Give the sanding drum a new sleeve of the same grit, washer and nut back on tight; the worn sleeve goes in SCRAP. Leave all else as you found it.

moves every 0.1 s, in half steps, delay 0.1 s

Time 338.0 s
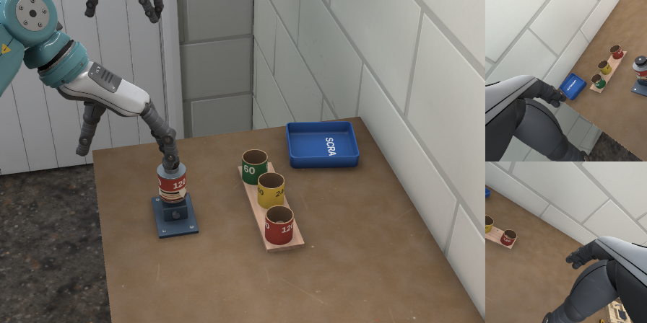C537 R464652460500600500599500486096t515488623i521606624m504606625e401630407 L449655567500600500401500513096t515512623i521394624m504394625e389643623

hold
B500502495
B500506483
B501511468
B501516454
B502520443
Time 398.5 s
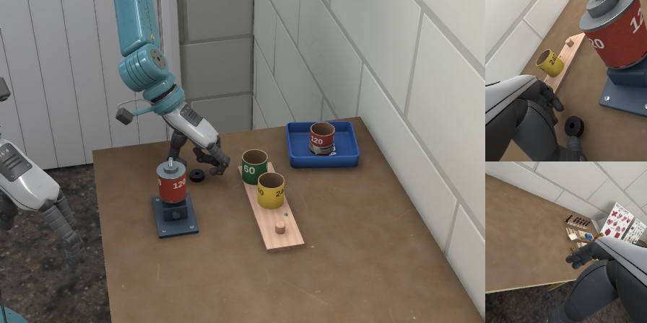C537 R441661427500600500585500447096t515488623i521606624m504606625e368655412 L482723538500600499406500535029t516484607i516423608m506457574e440645612

hold
L498510501t500496500i500503500
L498518501t501494500i501505500
L498518501502500499500i501505500
L500512500i501505500
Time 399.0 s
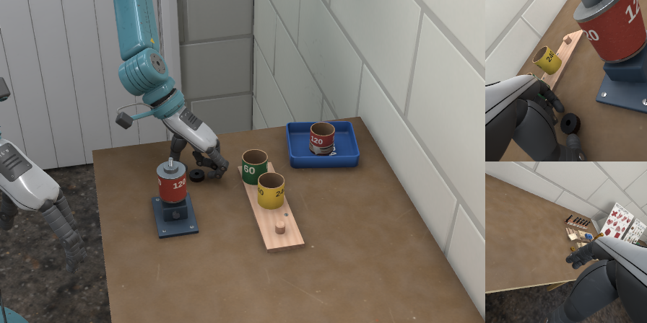C537 R441661427500600500585500447096t515488623i521606624m504606625e368655412 L482725538500600500406500535022t517479607i517427608m506457574e440646611

Li501505500
L500502500i501505500
Lt499504500i500505500
Li500505500
Li500505500
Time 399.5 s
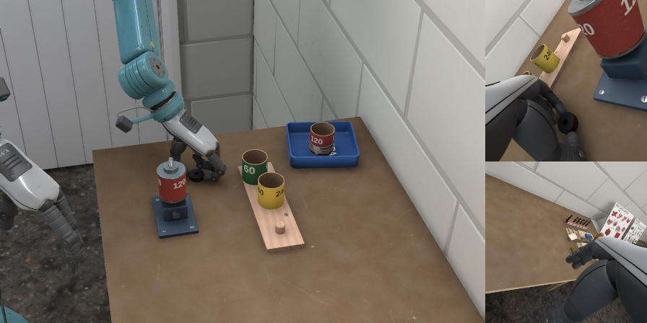C537 R441661427500600500585500447096t515488623i521606624m504606625e368655412 L482726538500600500406500535020t517481607i517435608m506457574e440647611

Li501505500
Li501505500
Li501505500
Li501505500
Lt500497499i500501499
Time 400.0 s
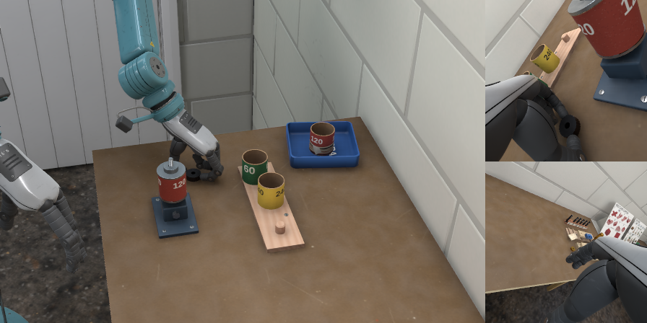C537 R441661427500600500585500447096t515488623i521606624m504606625e368655412 L482726538500600500406500535018t516482607i519441609m506457574e440647611

Lt500494498i500503497m500500497
Lt501491498i501505496
Li501507496m500500497
L500492500t500494498i501509496m500500497
L500484500m500500497
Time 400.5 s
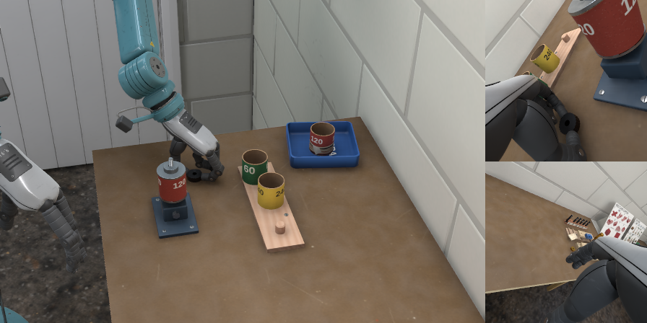C537 R441661427500600500585500447096t515488623i521606624m504606625e368655412 L482726538500600500406500535014t518476607i518438609m506456571e440646611

L500468500500494500500m500500497
L499452498500486500500
L500426494500478500500m500500497
L496406491500474500500
L493392479500472500500e518474486
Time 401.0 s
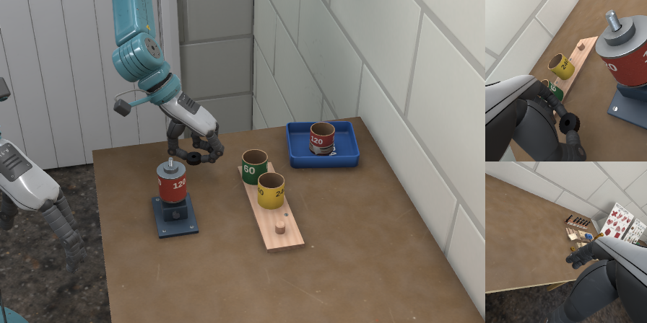C537 R441661427500600500585500447096t515488623i521606624m504606625e368655412 L481710537500600500402500521014t518476608i518438609m507456566e440642612

L488390466500470500500t499496497m500500497
L481400445500470500500
L474420426501470502500
L470456413501472502500i502511495m500499499
L471492415500474500500
